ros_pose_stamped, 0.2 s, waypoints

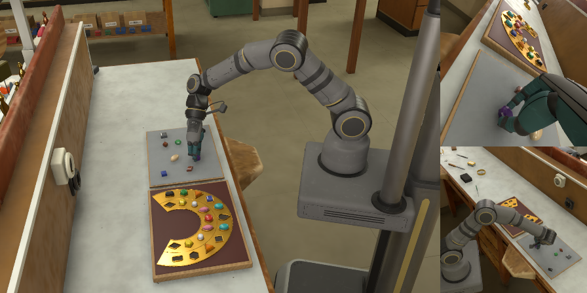R 499 65 13, 0 0 -100, 3 100 0, 8, tips 13 24 105, 13 52 106, 6 38 55. Base. Camera 155 1106 808, 20 -79 -57, -97 -23 -3
pose: {position: {x: 0.4986, y: 0.0650, z: 0.0126}, orientation: {x: 0.014, y: 1.000, z: -0.001, w: 0.001}}
gripper: {position: 0.0079}
thumb: {thumb_x: 0.0129, thumb_y: 0.0241, thumb_z: 0.1046}
index: {index_x: 0.0130, index_y: 0.0517, index_z: 0.1056}
middle: {middle_x: 0.0056, middle_y: 0.0376, middle_z: 0.0553}
base: {forward: 0.0000, left: 0.0000, turn_left: 0.000}

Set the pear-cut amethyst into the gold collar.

pose: {position: {x: 0.4986, y: 0.0654, z: 0.0278}, orientation: {x: 0.017, y: 1.000, z: -0.001, w: 0.000}}
gripper: {position: 0.0000}
thumb: {thumb_x: 0.0136, thumb_y: 0.0308, thumb_z: 0.1032}
index: {index_x: 0.0137, index_y: 0.0464, index_z: 0.1034}
middle: {middle_x: 0.0056, middle_y: 0.0376, middle_z: 0.0552}
base: {forward: 0.0001, left: -0.0001, turn_left: 0.000}
